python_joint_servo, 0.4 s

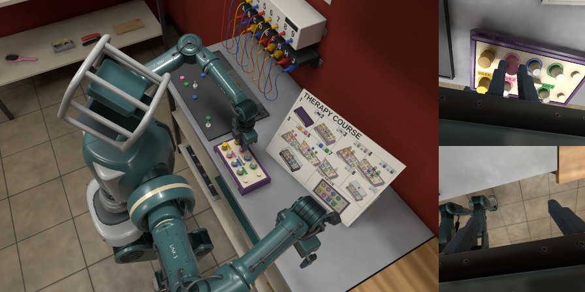R joints 18 117 -7 109 119 -92 14, 321 -453 1048, 0 0 -100, 0 -100 0, 110. L joints 103 11 -108 94 -78 75 -100, 427 -11 874, 0 0 -100, 2 -100 0, 19. Torso joints 319. Base. Camera 20 -622 1937, 25 50 -83, 89 -45 0
right.servo_j([0.313, 2.049, -0.130, 1.903, 2.070, -1.613, 0.236])
right.gripper.move(0.110)
left.servo_j([1.796, 0.192, -1.877, 1.633, -1.361, 1.304, -1.747])
left.gripper.move(0.019)
torso.move(0.319)
base.move(0.000, 0.000, 0.000)

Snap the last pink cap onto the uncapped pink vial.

left.servo_j([1.789, 0.190, -1.881, 1.632, -1.368, 1.298, -1.746])
left.gripper.move(0.033)
